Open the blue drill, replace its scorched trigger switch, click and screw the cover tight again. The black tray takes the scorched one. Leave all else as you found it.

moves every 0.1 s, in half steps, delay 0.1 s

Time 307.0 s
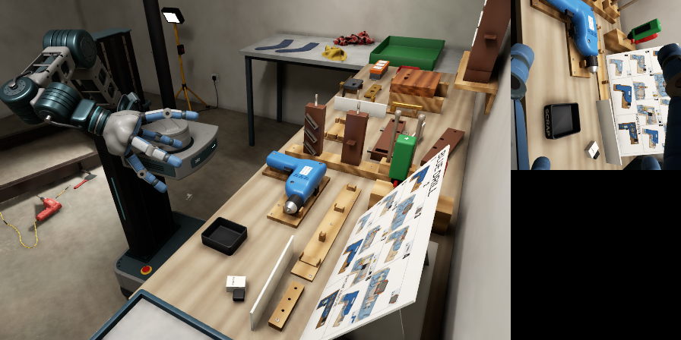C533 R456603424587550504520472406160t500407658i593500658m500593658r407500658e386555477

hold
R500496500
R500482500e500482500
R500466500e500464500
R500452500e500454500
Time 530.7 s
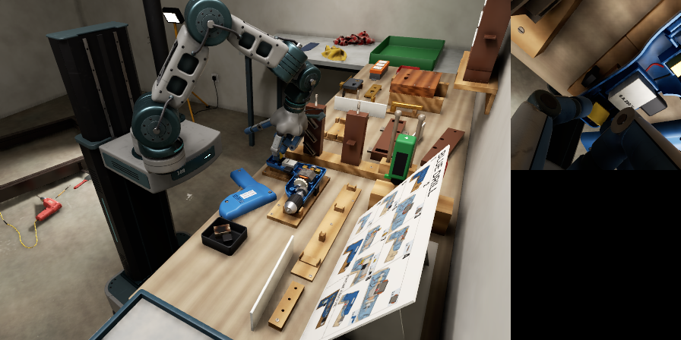C533 R520639481475596514448499414019t500481658i476500599m500520659r376500638e478537453

R508504495516500527500
R508506495514500525500
R506504496511500519500
R502504498509500513500
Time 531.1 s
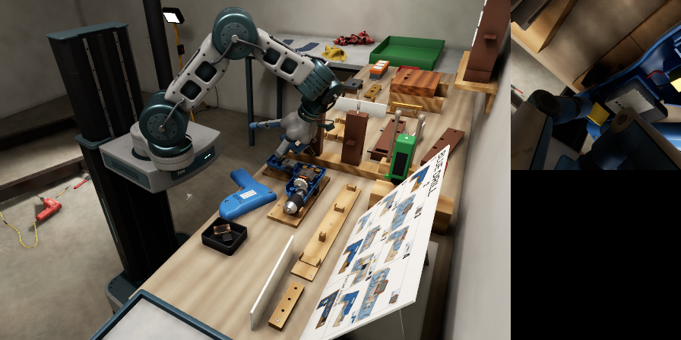C533 R522640480457587524449499414019t500481658i476500599m500520659r376500638e495545450

R500502500505500508500
hold
hold
hold
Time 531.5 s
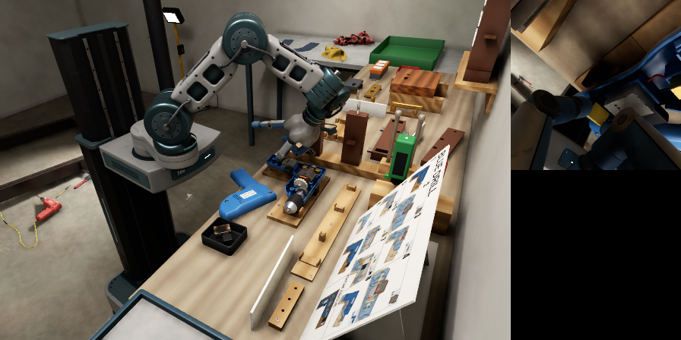C533 R522640480454585526449499414019t500481658i476500599m500520659r376500638e498546449

R500502500502502500500
R500504500e502494502
R500504500e504490506
R500504502
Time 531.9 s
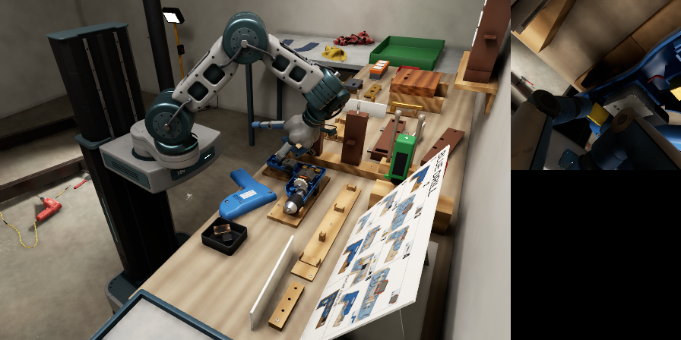C533 R522640480454584528448500415019t500481658i476500599m500520659r376500638e498545450

R500504502
R498504500
hold
R500502500
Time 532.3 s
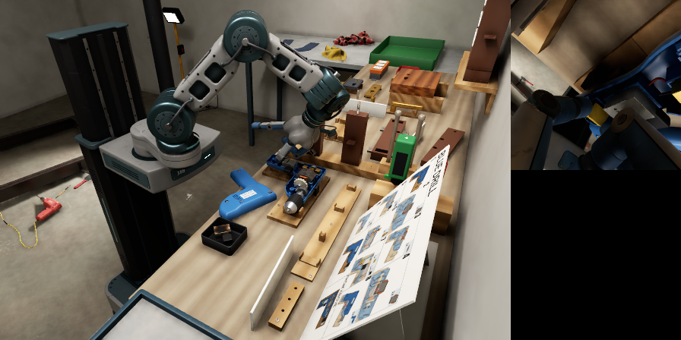C533 R522641481454584527448499415019t500481658i476500599m500520659r376500638e499545450

hold
hold
hold
Rt500498500m500502500
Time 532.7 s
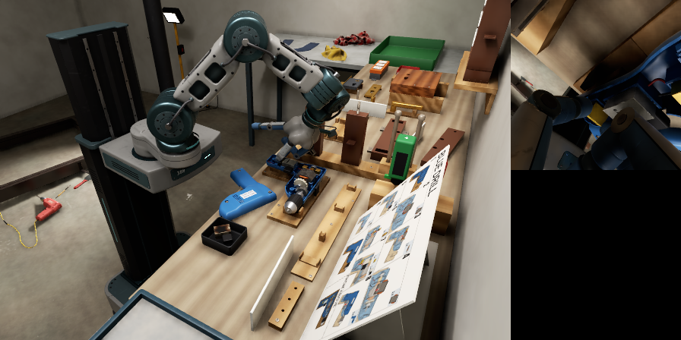C533 R522641480454584527448499415019t500481658i476500599m500520659r376500638e499545450

hold
hold
Rt500498500m500502500
hold
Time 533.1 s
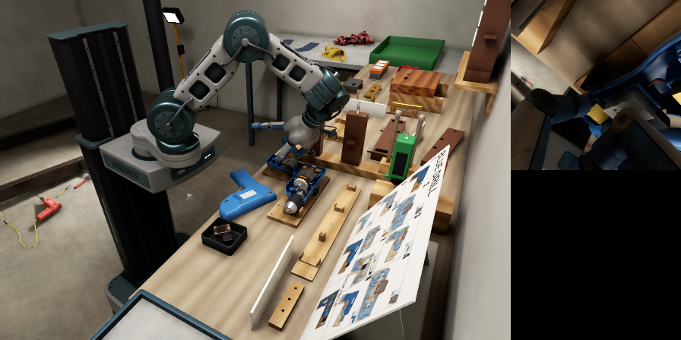C533 R522641481454584527448499415023t500480658i476500599m500522659r376500638e499545450

Rt500498500
Rt500498500m500502500
hold
Rt500498500
hold
Rt500499499m500502500
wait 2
R500496500500498496500m500502500
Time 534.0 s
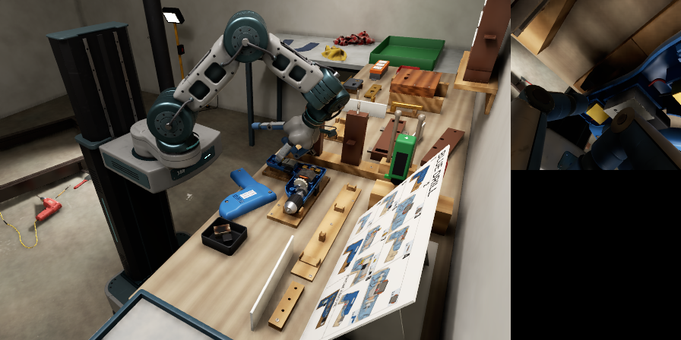C533 R522641481454584527448499415029t500476657i476500599m500523658r376500638e499545450

R498494500498498494500
R496492502493498485500m500501500
R494492504488500479500
R492492505484500473500
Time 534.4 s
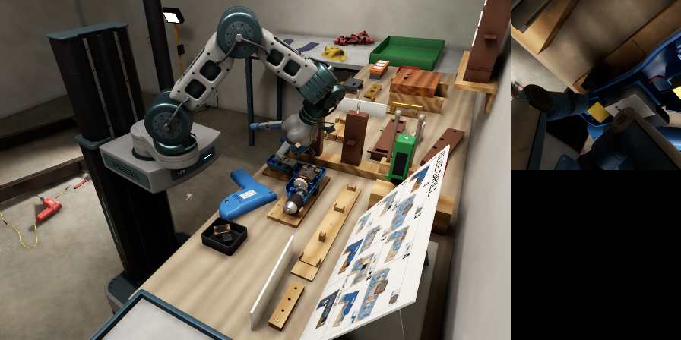C533 R521640481462590523449500414030t500476657i476500599m500525658r376500638e492541451

R490496505482500469500
R492498505480500466500
R492498505479500464500
R492498505479500464500
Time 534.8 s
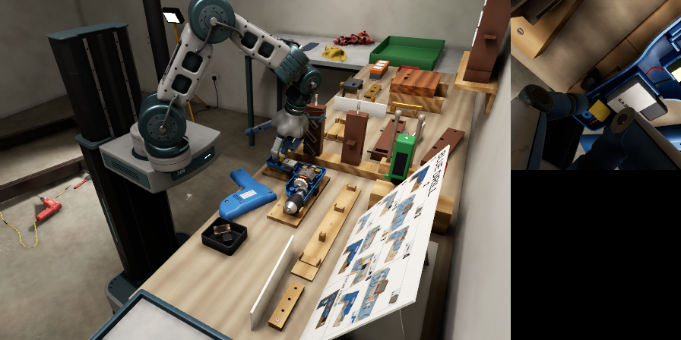C533 R520640481484598510449501414030t500476657i476500599m500525658r376500638e476534455

R492498503478500466500
R492500503480500466500
R492500505480500466500
R490502505479500464500
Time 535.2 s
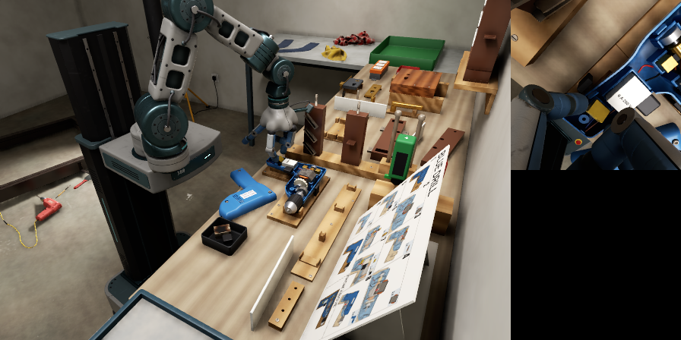C533 R519640482506600498449501414030t500476657i476500599m500525658r376500638e467530457

R490502505479500464500
R492502505478500466500
R492504503480500468500
R494504504484500473500
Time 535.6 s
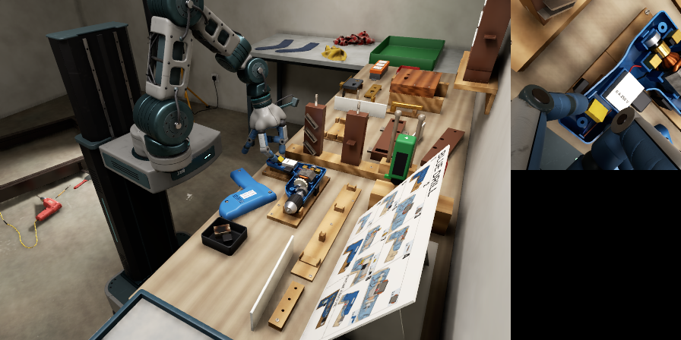C533 R518640482532593481449500414030t500476657i476500599m500525658r376500638e460528463

R496502504488500479500
R496500504491500485500
R498502502495500492500
hold
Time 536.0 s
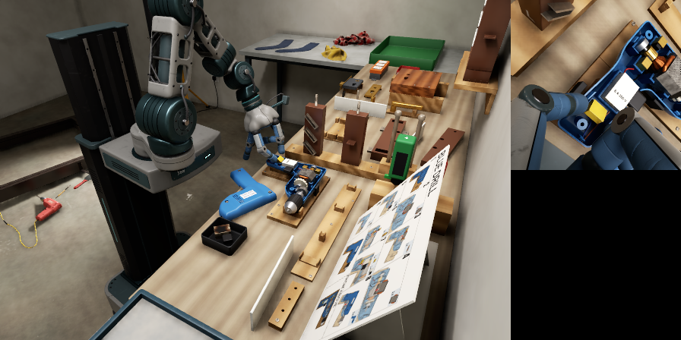C533 R518640483543587475449501414030t500476657i476500599m500525658r376500638e459529467

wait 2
Rt500502500m500498500
hold
Rt500502500
Rm500498500
Rm500498500
Rm500497499
hold
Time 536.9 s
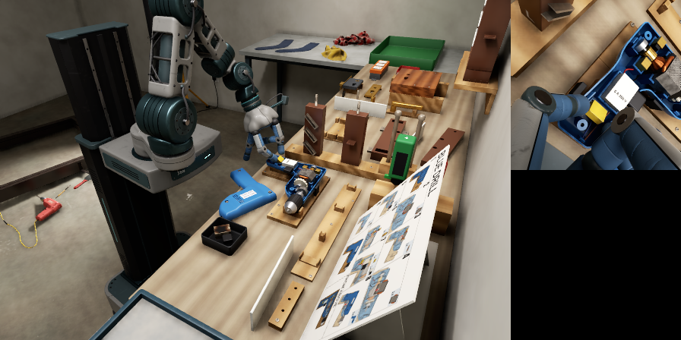C533 R518640483543587475449501414025t500478657i476500599m500522658r376500638e459529468

hold
Rm500499500
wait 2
R498502498
R498504496
R498506496
R500506498
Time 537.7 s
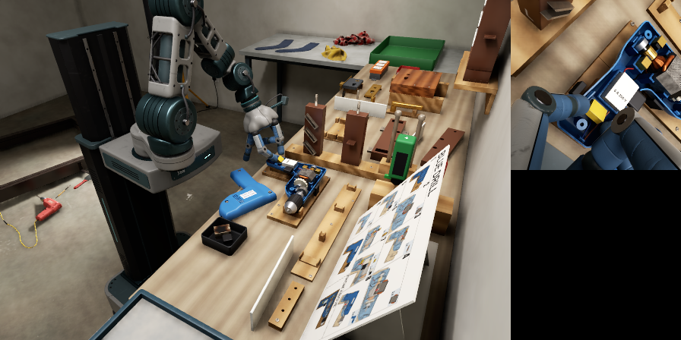C533 R517641482543587475450501414023t500478657i476500599m500520657r376500638e459529468

hold
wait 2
Rt500502500m500498500
hold
hold
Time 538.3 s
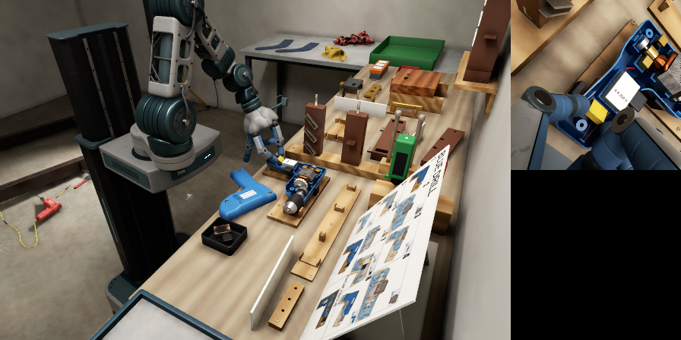C533 R518642482543587475449501414021t500479657i476500599m500519657r376500638e460530468

Rt500502500m500498500
hold
hold
Rt500502500
hold
hold
Rm500498500
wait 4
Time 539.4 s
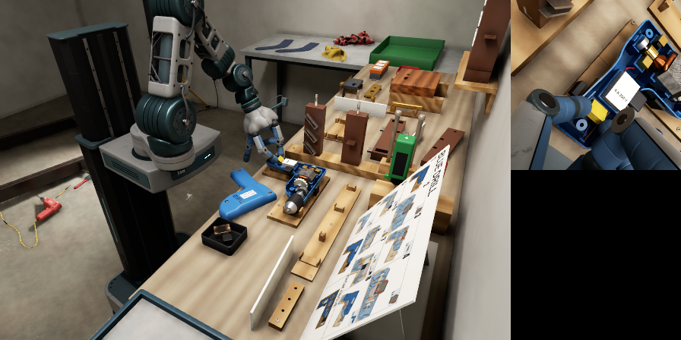C533 R517641482543587475449501414018t500481658i476500599m500518658r376500638e459530468

hold
R500500500
R500498500
R498496500
R498494500
hold
R500498502t500501500
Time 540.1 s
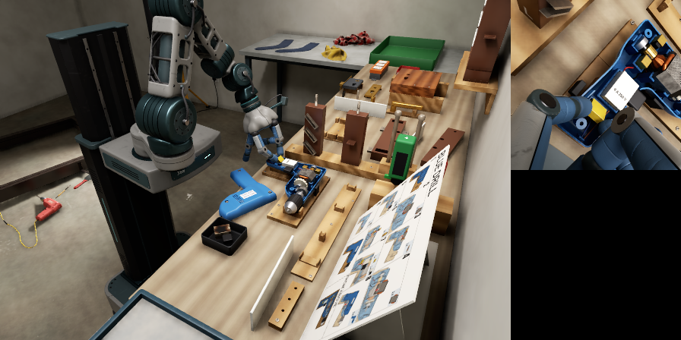C533 R517641482543587475449500414016t500481658i476500599m500517658r376500638e459529467

hold
hold
hold
hold
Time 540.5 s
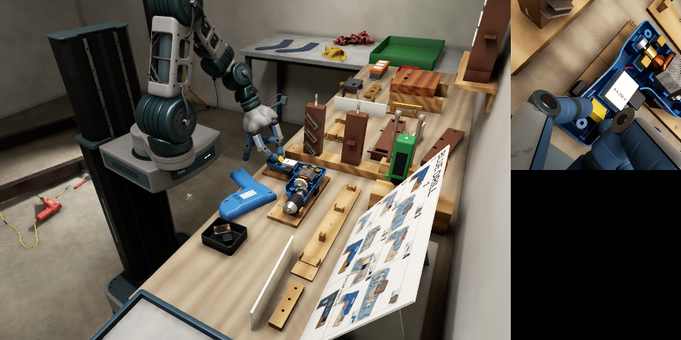C533 R517640482543587475449500414015t500482658i476500599m500516658r376500638e459529468

Rt500498500m500502500
hold
hold
Rt500498500m500502500
hold
Rt500498500
Rm500502500
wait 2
Rm500502500
hold
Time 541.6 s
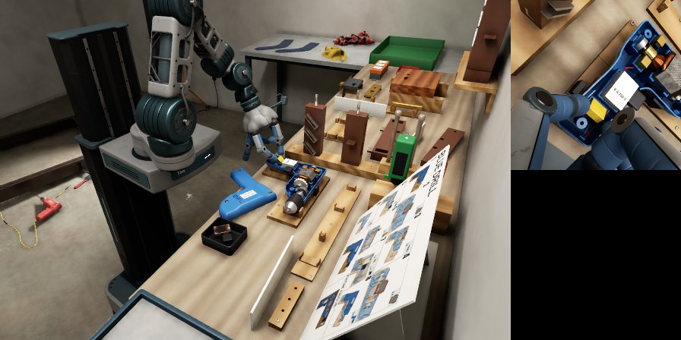C533 R517640483543587475449501414024t500478658i476500599m500522658r376500638e459529468

hold
R504502498
R506504496
R506504498
R502504500
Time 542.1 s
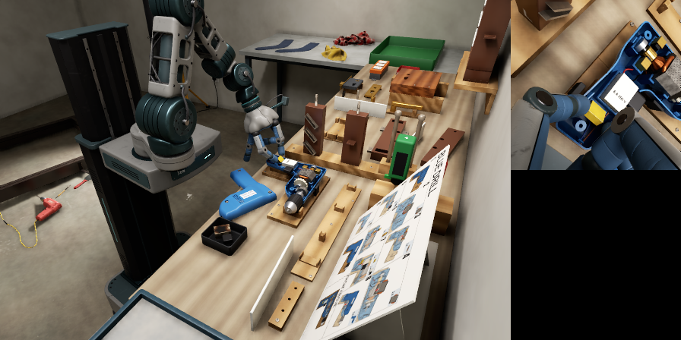C533 R518641482543587475449500414024t500478658i476500599m500521658r376500638e460529468

R500504500m500501500
Rm500501500
R500502498
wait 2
Rt500502500m500500501
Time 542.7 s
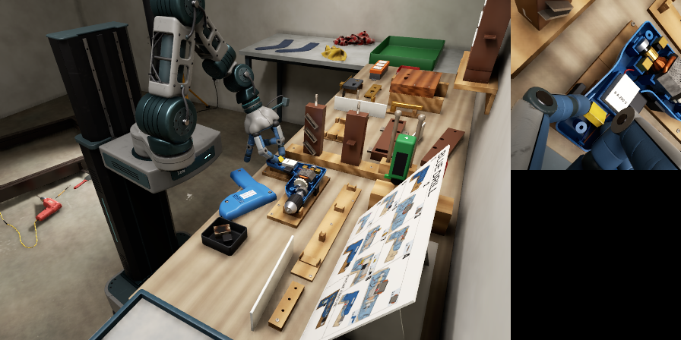C533 R518642482543587475449500414022t500479658i476500599m500520657r376500638e460530468

Rm500498500
hold
Rt500502500
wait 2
Rt500502500
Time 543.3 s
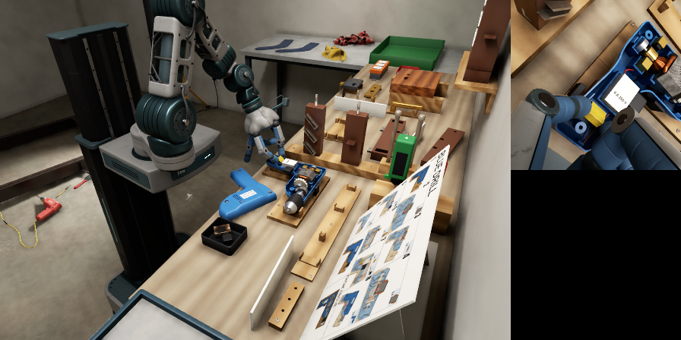C533 R518642482543587475449501414019t500481659i476500599m500519657r376500638e460530468

hold
hold
Rm500498500
hold
hold
R500500500
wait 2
R500498500
hold
R500498502
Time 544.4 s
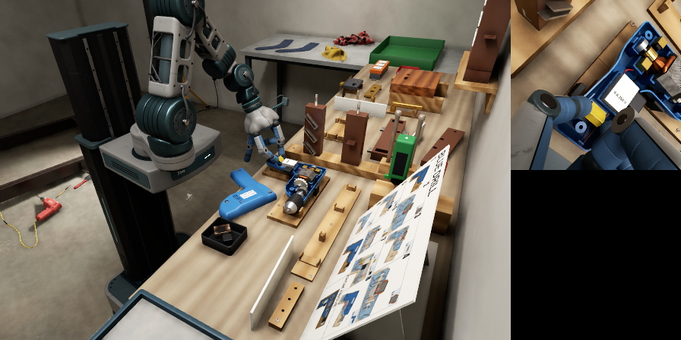C533 R518641482543587475449501414019t500481659i476500599m500519658r376500638e460530468

R498496502
hold
R498496500
R500496500
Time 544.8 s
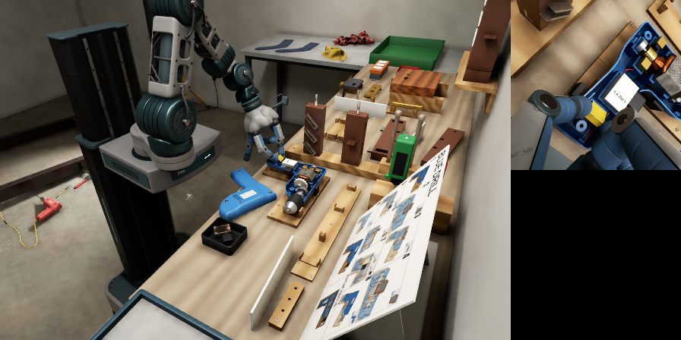C533 R518641482543587475449501414019t500481659i476500599m500519658r376500638e459529468

hold
hold
hold
R502498500502502504500
R502498498505504510500
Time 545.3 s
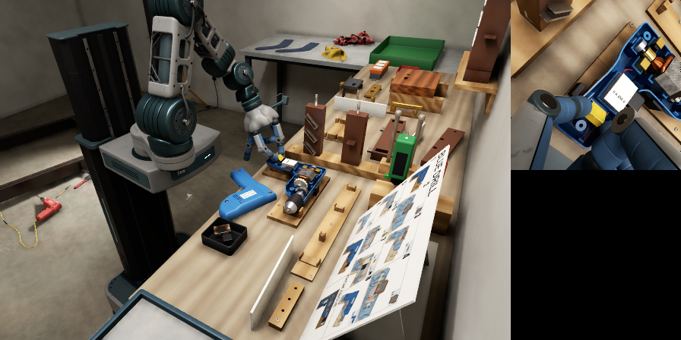C533 R518640482543587475449500414019t500481659i476500599m500519658r376500638e459529467

R504496496511504519500
R506494496516502525500
R508494495518500529500
R510496495520498532500
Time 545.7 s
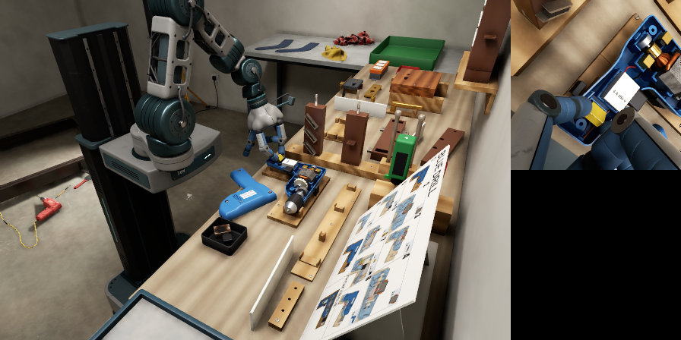C533 R518640482529594482447500415019t500481659i476500599m500519658r376500638e461528461

R510496495520500534500
R510498495520500534500
R511500493520500534500
R513500493520500532500
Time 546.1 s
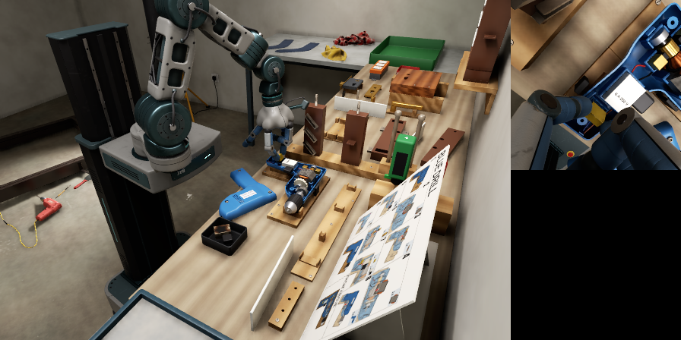C533 R520639482506600496448499415019t500481659i476500599m500519658r376500638e467530458

R511500493520500532500
R510502495520500532500
R508504495518500529500
R508504495516500527500
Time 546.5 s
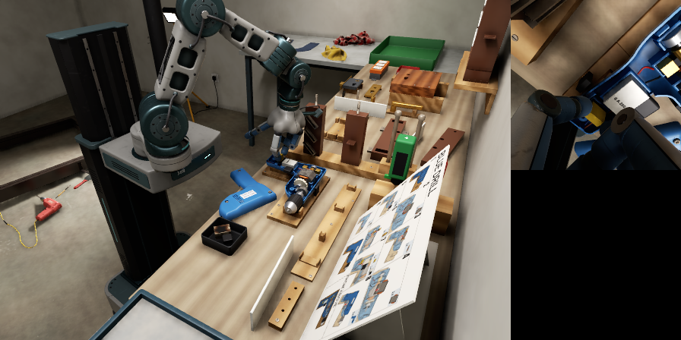C533 R521639481483598509448499415019t500481659i476500599m500519658r376500638e479534455

R504504496512500521500
R504504498509500513500
R502502500506500506500
hold
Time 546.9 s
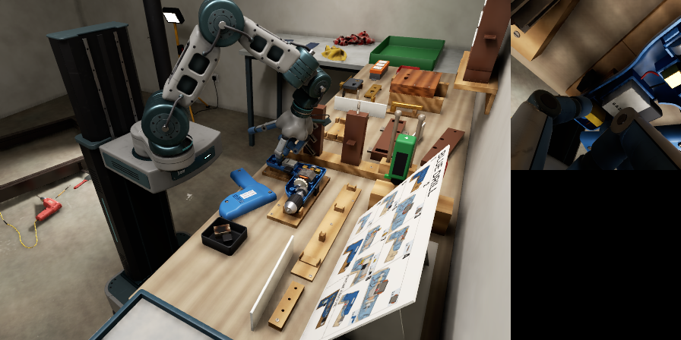C533 R522640480471594517448499414019t500481659i476500599m500519658r376500638e486538453

hold
R498502500500502502500
hold
R500504498
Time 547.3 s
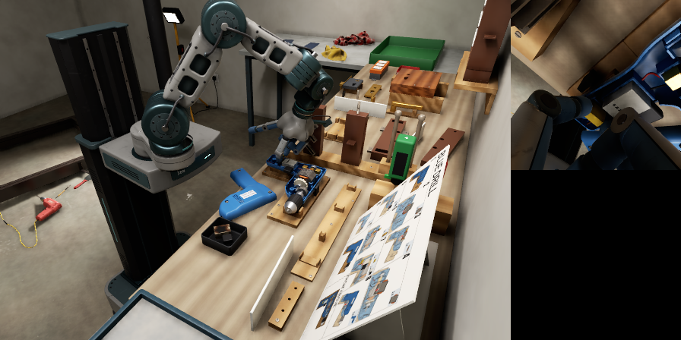C533 R522640480469594518448499415019t500481659i476500599m500519658r376500638e487538453

hold
R500504500
hold
hold
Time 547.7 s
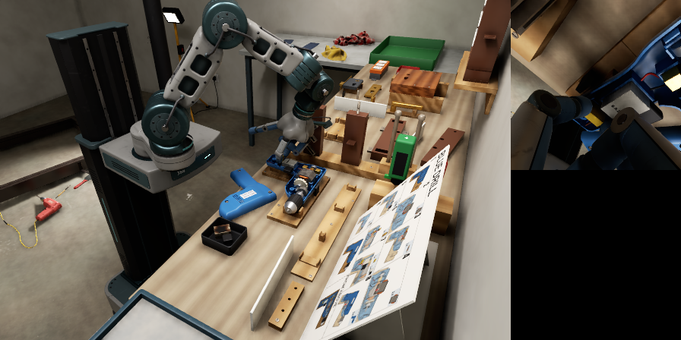C533 R522641480469593518448499415019t500481659i476500599m500519658r376500638e487538453

hold
R500502500
hold
R500500500
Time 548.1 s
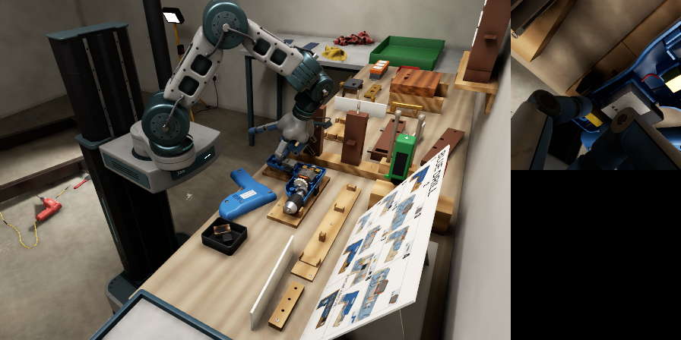C533 R522641480469593518448499415019t500481659i476500599m500519658r376500638e487539453

hold
hold
Rt500498500m500502500
hold
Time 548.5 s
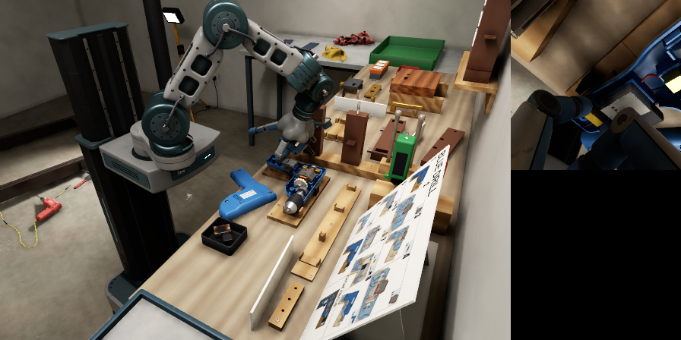C533 R522641480469593518448499415019t500481659i476500599m500519658r376500638e487538453

hold
Rt500498500m500502500
Rm500501500
Rt500498500
Rt500499499
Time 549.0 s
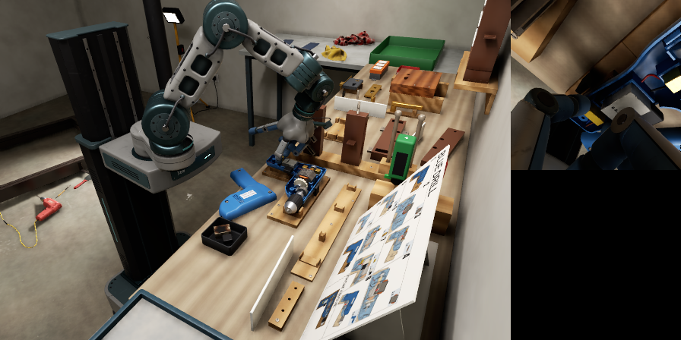C533 R522641480469593518448499415026t500477658i476500599m500522658r376500638e487538453

hold
Rt500501499
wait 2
R500496500500498498500
R500492500500496496500
R498486500500498496500
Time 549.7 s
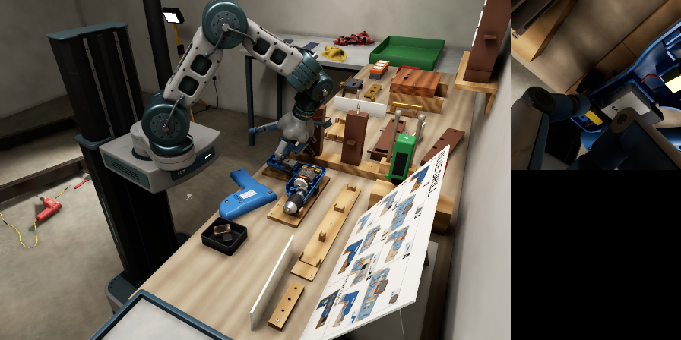C533 R522641480470594518449500414025t500478658i476500599m500522658r376500638e486538453

R498480500498500494500
R496472498493500487500
R494466498488500479500
R492462493484500475500
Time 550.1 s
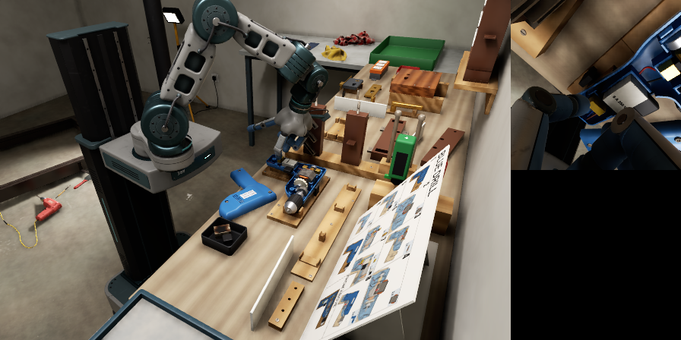C533 R522636480477596515449501414025t500478657i476500599m500522658r376500638e482535453

R493464491484500473500
R495472488484500475500
R495480488486500479500
R497488492491498485500
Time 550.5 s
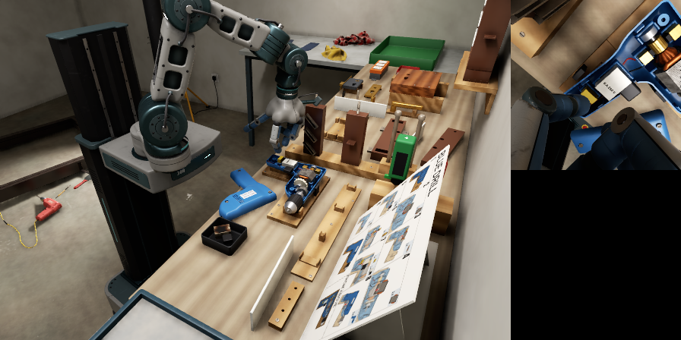C533 R521629477497600502449500414025t500478657i476500599m500522658r376500638e465528453

R498494496
R500498498498500498500
hold
hold
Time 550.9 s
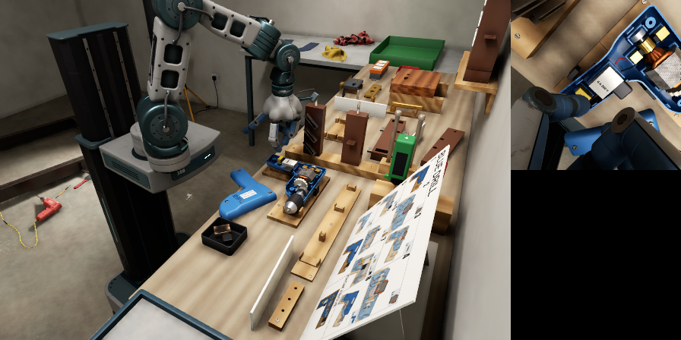C533 R521629476500600500449501414025t500478657i476500599m500522658r376500638e462528453

hold
hold
R492500493500492500500t500489500i543500555m500511500
R483498487500484500500t500477500i622500556m500523500
R473498480500478500500t500467500i635500535m500533500
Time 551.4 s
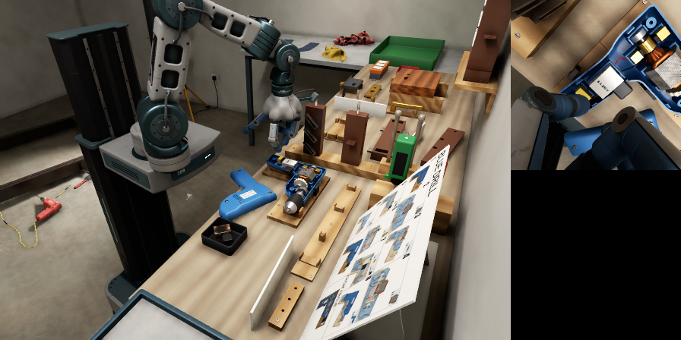C533 R520629476500600500453500412036t500472658i489500629m500527658r376500638e461528452

R470498478500474500500i608500495m500526499
R468498476500472500500i555500477m500516499
R466498473500470500500
R464500471500468500500i510500492
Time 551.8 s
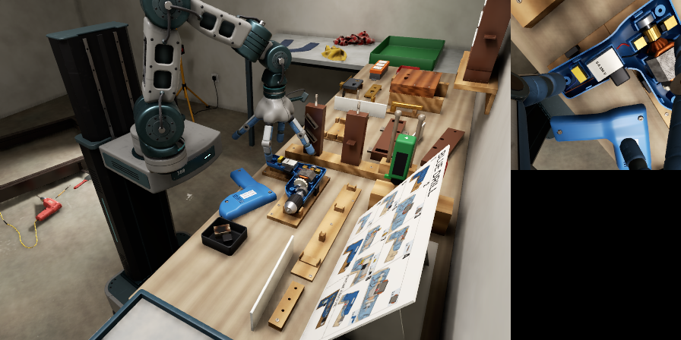C533 R514628471501600500470501405093t500444658i616500645m500556658r376500638e454526449

R464504469500466502500i506500495
R466506467500466502500
R468508466500468502500
R470512466500468502500
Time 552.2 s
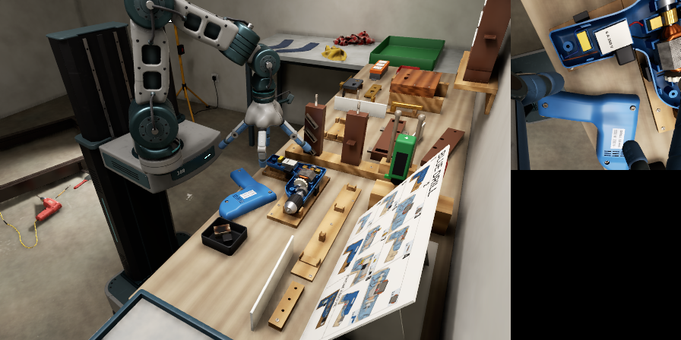C533 R506629464500600500494500400095t500443658i623500639m500557658r376500638e447526446

R472516466500466502500
R477520464498466502500
R479522464498468502500
R481524464500470502500
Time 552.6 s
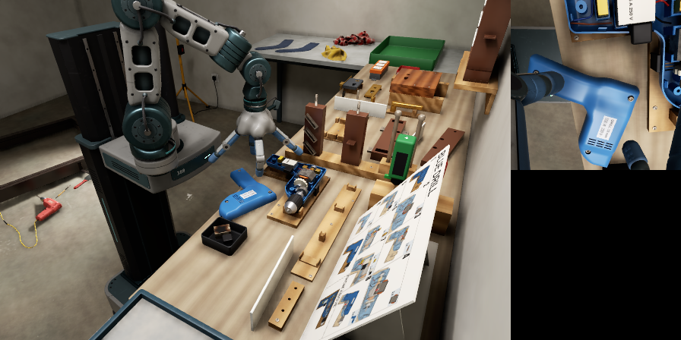C533 R501632458499600500516500401095t500443658i624500638m500557658r376500638e444525445

R483524465500470500500
R485524465500470500500
R485524465498470500500
R484524467500472500500
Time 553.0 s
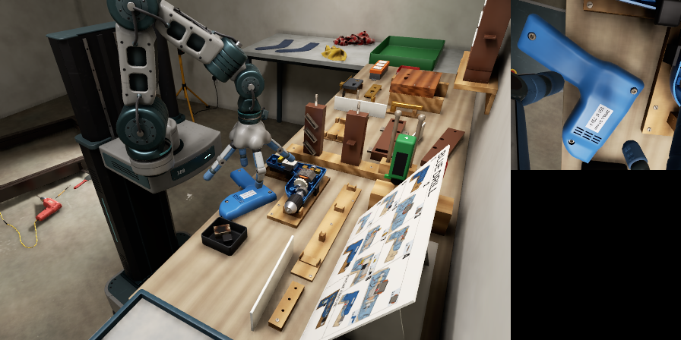C533 R497638450498600499540500409095t500443658i624500638m500557658r376500638e444526443

R486522471500476500500
R490518475500480500500
R492514479500484502500
R495508488500490502500
